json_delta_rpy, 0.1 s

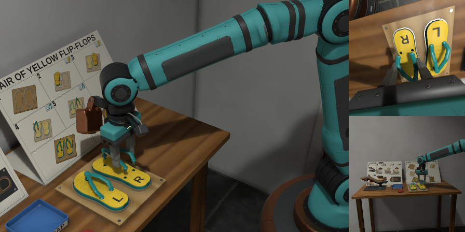R 613 438 76, 0 0 -100, 15 99 0, 48. Camera 108 1208 827, 35 -75 -56, -90 -43 1

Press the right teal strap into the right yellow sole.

{"arm": {"position": {"x": 0.0, "y": -0.1, "z": -0.9}, "rotation": {"roll": -0.3, "pitch": 0.1, "yaw": 0.0}, "grip": 0.32}}
